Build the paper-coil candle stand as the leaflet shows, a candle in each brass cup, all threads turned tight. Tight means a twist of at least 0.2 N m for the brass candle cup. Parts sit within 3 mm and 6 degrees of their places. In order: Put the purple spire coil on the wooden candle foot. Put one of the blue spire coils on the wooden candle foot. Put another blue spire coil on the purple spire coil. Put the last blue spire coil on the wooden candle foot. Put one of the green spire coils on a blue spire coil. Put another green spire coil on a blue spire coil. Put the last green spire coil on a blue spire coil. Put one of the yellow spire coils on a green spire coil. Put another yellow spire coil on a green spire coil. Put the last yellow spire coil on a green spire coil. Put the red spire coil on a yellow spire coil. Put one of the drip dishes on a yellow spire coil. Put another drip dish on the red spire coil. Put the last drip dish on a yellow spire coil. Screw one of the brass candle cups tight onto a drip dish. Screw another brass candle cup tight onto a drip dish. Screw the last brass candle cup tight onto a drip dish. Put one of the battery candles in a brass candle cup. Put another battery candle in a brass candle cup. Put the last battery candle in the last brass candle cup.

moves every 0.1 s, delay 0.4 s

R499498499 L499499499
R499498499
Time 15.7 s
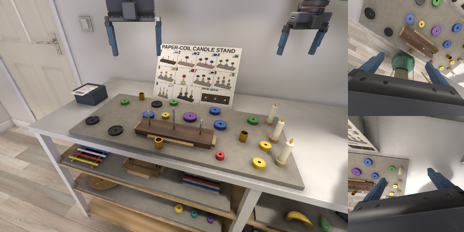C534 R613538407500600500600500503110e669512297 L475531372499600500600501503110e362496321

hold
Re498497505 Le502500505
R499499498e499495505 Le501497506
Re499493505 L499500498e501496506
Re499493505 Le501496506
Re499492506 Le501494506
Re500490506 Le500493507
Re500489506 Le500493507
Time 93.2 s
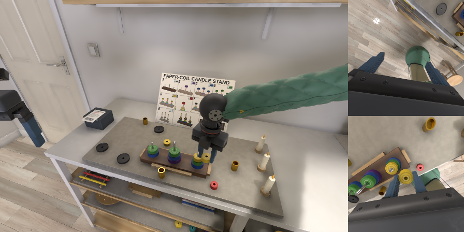C534 R529618357500600500582500443034e648528333 L407570323500600500600500503110e307544252

R470498517
R483508510e477505514
R495513503
R501509499
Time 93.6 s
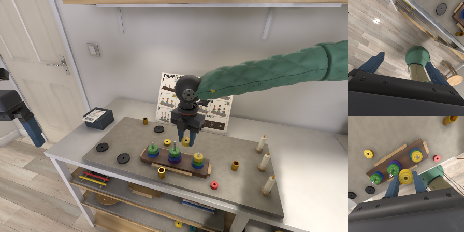C534 R511608368500600500582500443034e631522343 L407570323500600500600500503110e308544252

hold
hold
hold
R501501499
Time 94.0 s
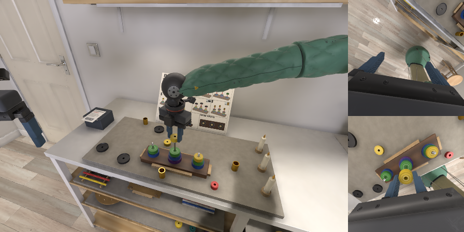C534 R502610373500600500582500443034e622523349 L407570323500600500600500503110e308543252

R501502499
R501502499
R501502499
R501502499
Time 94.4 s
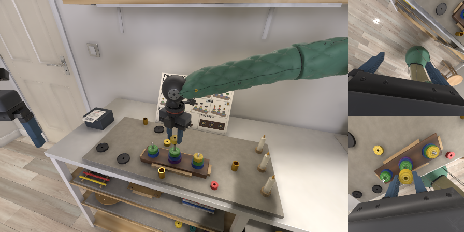C534 R502611373500600500582500443034e622523349 L407570323500600500600500503110e308544252

R501502499
R501501499
hold
hold
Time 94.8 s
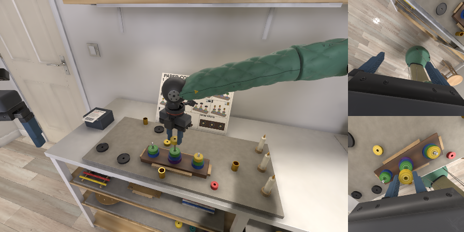C534 R502613373500600500582500443034e622524349 L407570323500600500600500503110e308544252

R501508499
R501517499
R501521499
R501519500
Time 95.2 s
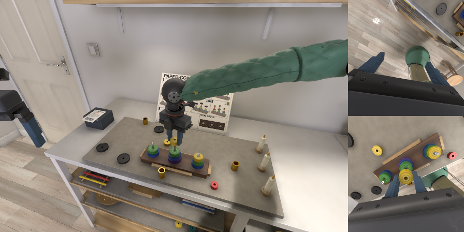C534 R502614373500600500582500443034e622524349 L407570323500600500600500503110e308544252

R501514499e493507505
R501509498500500500517e494504504
R501504499e495504503
Re496506503
